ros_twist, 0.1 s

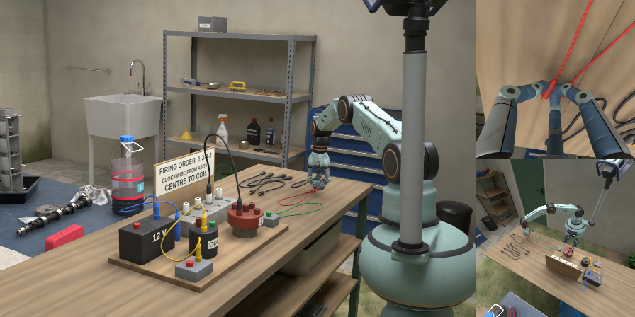R 450 -521 879, 1 -3 -100, 97 -22 1, 6, tips 0 -22 146, 5 2 147, -5 2 147. Base. Camera -287 1454 1491, 48 -84 -24, -86 -50 3

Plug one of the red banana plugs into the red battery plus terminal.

twist: {linear: {x: -0.004, y: 0.003, z: 0.256}, angular: {x: -0.20, y: -0.02, z: 0.24}}
gripper: {position: 0.019}
thumb: {thumb_x: 0.000, thumb_y: 0.000, thumb_z: 0.000}
index: {index_x: 0.000, index_y: 0.000, index_z: 0.000}
middle: {middle_x: 0.000, middle_y: 0.000, middle_z: 0.000}
cmd_vel: {linear: {x: 0.000, y: 0.000}, angular: {z: 0.00}}
